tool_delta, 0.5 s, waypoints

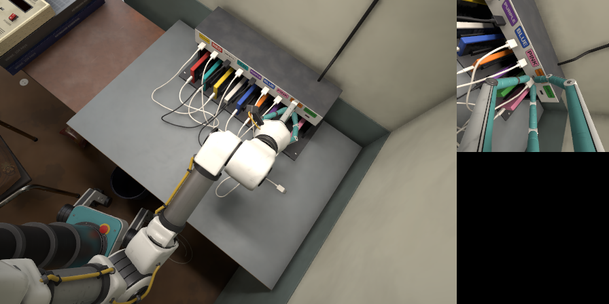R 230 685 347, 49 52 70, 85 -45 -26, 13, tips 0 -15 199, 8 5 198, -12 7 200. Base. Camera 841, 8 95 31, 100 -8 0

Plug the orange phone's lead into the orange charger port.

R501500499500500500487t500505499i500500500m505495498 B500500500
